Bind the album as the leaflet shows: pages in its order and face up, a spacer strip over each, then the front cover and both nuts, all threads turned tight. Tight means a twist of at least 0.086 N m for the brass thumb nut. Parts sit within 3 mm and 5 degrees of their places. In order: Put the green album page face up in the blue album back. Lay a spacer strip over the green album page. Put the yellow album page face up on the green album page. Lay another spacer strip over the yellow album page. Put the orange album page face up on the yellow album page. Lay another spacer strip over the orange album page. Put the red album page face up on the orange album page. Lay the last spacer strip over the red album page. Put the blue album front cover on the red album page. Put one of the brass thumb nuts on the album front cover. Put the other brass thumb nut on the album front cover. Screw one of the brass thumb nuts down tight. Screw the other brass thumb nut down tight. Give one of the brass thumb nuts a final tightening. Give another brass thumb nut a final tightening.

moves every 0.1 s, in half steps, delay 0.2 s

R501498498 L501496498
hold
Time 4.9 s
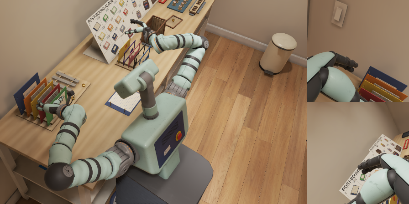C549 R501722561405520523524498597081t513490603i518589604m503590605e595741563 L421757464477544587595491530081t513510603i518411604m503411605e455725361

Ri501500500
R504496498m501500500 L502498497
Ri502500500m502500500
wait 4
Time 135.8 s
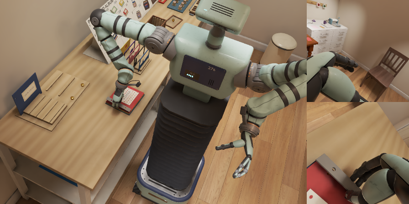C549 R493814512503598521452520414016t512525604i520553605m505553605e466711556 L586700369418544463454491589081t513510603i518411604m503411605e671651435

R504498505500496500500
R504498505502496501500
R503500500502496504500
R501500496504498505500
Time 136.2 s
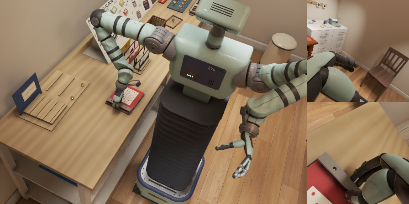C549 R494814513503598521454520413016t512525604i520553605m505553605e466711556 L586700369418544463454491589081t513510603i518411604m503411605e671651435

R500500497
hold
hold
R501500498499494502500
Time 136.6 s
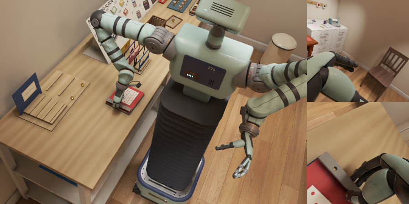C549 R493815512500597523455520413016t512525604i520553605m505553605e466712556 L586700369418544463454491589081t513510603i518411604m503411605e671651435

R501502498500490500500
R500502500498498499500
R502502501498506499500
R502500504500508497500
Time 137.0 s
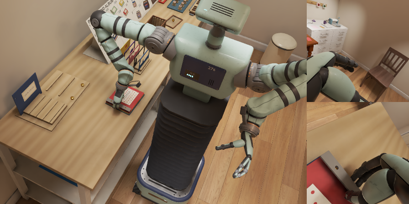C549 R493815512499598522458520411016t512524604i520553605m505553605e466712556 L586700369418544463455491589081t513510603i518411604m503411605e671651435

R502500504500508497500
R502500501498502499500
R500498500498496496500
hold
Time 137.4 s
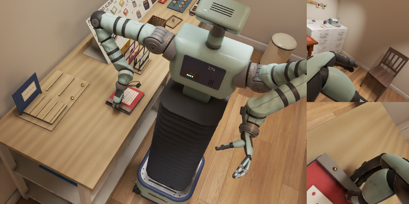C549 R494816512502598521455520413016t512524604i520553605m505553605e466713556 L586700369418544463454491589081t513510603i518411604m503411605e671651435

R503498500500498500500
R503498500
hold
hold
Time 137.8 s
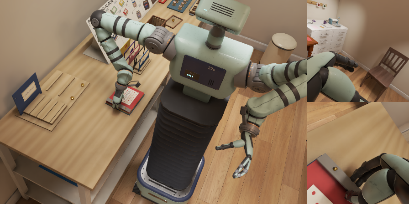C549 R494816512503598521456520412016t512524604i520553605m505553605e466712556 L586700369418544463454491589081t513510603i518411604m503411605e671651435

hold
R501498498
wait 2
R502498501492500504500
R503498502485500506500
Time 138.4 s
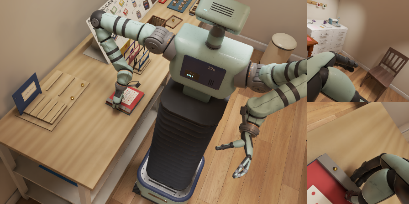C549 R493816512503598521456520412016t512524604i520553605m505553605e466712556 L586700369418544463454491589081t513510603i518411604m503411605e671651435

R503498502484500508500
R502498504483500509500
R502498504483500509500
R503498502485500506500t500507499i500497499
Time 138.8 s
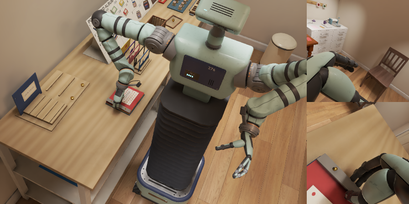C549 R494816512499599513456511411016t512524604i520553605m505553605e467714558 L586700369418544463455491589081t513510603i518411604m503411605e671651435

R503498502492500504500t500502500i500499500m500499500
Rt500499500i500501500m500501500
Rt500499500i500502500
Rt500498500i500502500m500502500
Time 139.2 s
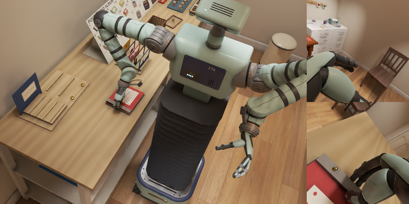C549 R494816512494600503455499410017t512524605i520553605m505553605e469716561 L586700369418544463455491589081t513510603i518411604m503411605e671651435

Rt500498500i500503500m500503500
Rt500495500i500506500m500506500
Rt500497500i500505500
hold
